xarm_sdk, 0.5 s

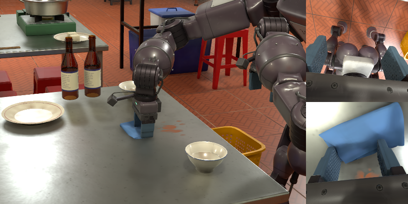R 771 -150 636, 0 -8 -100, -8 -99 8, 64. L 490 64 801, 0 0 -100, 0 -100 0, 94. Camera 1310 1191 1273, -36 -86 -36, -93 38 3
right.set_servo_cartesian([771.5, -149.7, 636.3, 175.7, -0.5, -4.4])
right.set_gripper_position(577)
left.set_servo_cartesian([490.0, 64.3, 801.3, -180.0, 0.0, -0.1])
left.set_gripper_position(850)

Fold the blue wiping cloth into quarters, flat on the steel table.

right.set_servo_cartesian([770.9, -144.7, 632.0, 174.1, -0.2, -4.7])
right.set_gripper_position(432)
left.set_servo_cartesian([490.5, 64.3, 801.0, -179.9, 0.1, -0.1])
